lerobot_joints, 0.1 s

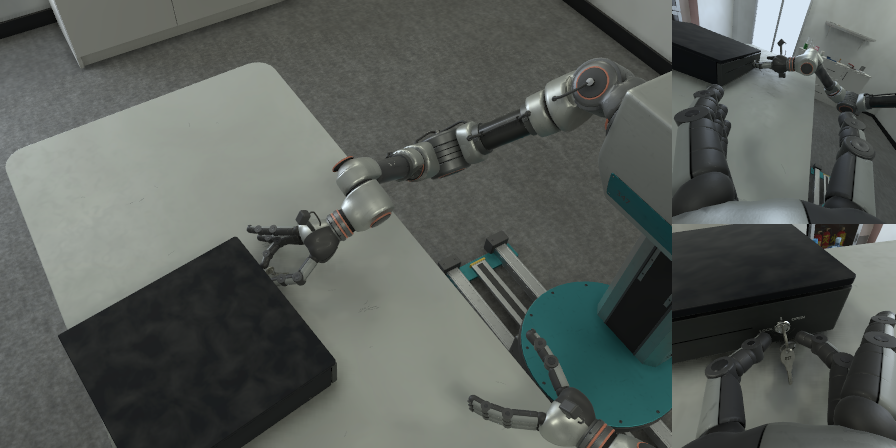R joints 37 30 -16 92 -163 55 -69, 786 -327 40, 93 -5 -37, -5 -100 0, 28, tips 0 -24 146, 23 97 134, 0 21 146, -23 99 132. L joints 24 19 -6 101 -85 70 -130, 557 94 126, 27 -96 -7, -93 -28 24, 126, tips 0 76 145, 23 -74 147, 0 -74 147, -23 -74 147. Torso joints 478. Camera 1015 357 1123, -29 -53 -80, -87 49 -1
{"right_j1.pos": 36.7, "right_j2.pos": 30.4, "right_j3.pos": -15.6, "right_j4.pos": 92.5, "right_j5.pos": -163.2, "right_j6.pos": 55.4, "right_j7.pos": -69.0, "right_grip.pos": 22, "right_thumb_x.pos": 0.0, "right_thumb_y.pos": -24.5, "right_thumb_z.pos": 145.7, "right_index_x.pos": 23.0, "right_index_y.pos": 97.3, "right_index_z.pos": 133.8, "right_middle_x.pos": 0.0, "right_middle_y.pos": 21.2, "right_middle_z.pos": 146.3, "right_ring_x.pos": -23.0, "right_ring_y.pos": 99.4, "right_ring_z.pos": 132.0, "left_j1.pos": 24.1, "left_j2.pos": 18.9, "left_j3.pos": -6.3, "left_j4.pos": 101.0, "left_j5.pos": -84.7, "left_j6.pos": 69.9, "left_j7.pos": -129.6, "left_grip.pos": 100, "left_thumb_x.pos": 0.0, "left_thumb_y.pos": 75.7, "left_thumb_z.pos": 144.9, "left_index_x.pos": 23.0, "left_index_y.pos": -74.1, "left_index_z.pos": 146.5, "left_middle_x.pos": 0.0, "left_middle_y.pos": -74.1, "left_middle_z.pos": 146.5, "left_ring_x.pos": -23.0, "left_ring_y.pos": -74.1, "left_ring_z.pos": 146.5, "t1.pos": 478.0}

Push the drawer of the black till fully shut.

{"right_j1.pos": 36.8, "right_j2.pos": 30.3, "right_j3.pos": -15.6, "right_j4.pos": 92.4, "right_j5.pos": -163.3, "right_j6.pos": 55.4, "right_j7.pos": -69.0, "right_grip.pos": 14, "right_thumb_x.pos": 0.0, "right_thumb_y.pos": -17.5, "right_thumb_z.pos": 144.7, "right_index_x.pos": 23.0, "right_index_y.pos": 101.9, "right_index_z.pos": 129.3, "right_middle_x.pos": 0.0, "right_middle_y.pos": 17.2, "right_middle_z.pos": 146.3, "right_ring_x.pos": -23.0, "right_ring_y.pos": 102.6, "right_ring_z.pos": 128.8, "left_j1.pos": 23.8, "left_j2.pos": 18.8, "left_j3.pos": -6.5, "left_j4.pos": 100.6, "left_j5.pos": -84.7, "left_j6.pos": 69.9, "left_j7.pos": -129.6, "left_grip.pos": 100, "left_thumb_x.pos": 0.0, "left_thumb_y.pos": 75.8, "left_thumb_z.pos": 144.9, "left_index_x.pos": 23.0, "left_index_y.pos": -74.1, "left_index_z.pos": 146.5, "left_middle_x.pos": 0.0, "left_middle_y.pos": -74.1, "left_middle_z.pos": 146.5, "left_ring_x.pos": -23.0, "left_ring_y.pos": -74.1, "left_ring_z.pos": 146.5, "t1.pos": 476.2}
